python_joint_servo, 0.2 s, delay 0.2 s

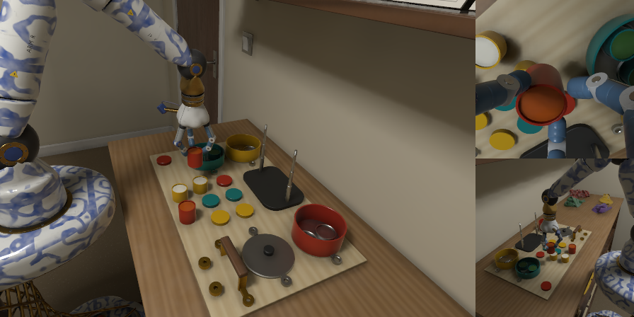R joints -22 21 -16 113 14 47 -26, 470 77 140, 1 8 -100, 92 40 3, 40, tips 0 -32 146, 18 10 143, -27 18 146. Torso joints 582. Base. Camera 242 -639 589, 39 74 -54, 90 -44 5
arm.servo_j([-0.380, 0.368, -0.283, 1.965, 0.241, 0.822, -0.456])
arm.gripper.move(0.040)
arm.move_thumb(0.000, -0.032, 0.146)
arm.move_index(0.018, 0.010, 0.143)
arm.move_middle(-0.027, 0.018, 0.146)
torso.move(0.582)
base.move(0.000, 0.000, 0.000)

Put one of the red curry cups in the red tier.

arm.servo_j([-0.276, 0.475, -0.407, 1.813, 0.311, 0.890, -0.387])
arm.gripper.move(0.025)
arm.move_thumb(0.000, -0.024, 0.144)
arm.move_index(0.018, 0.010, 0.144)
arm.move_middle(-0.020, 0.007, 0.143)
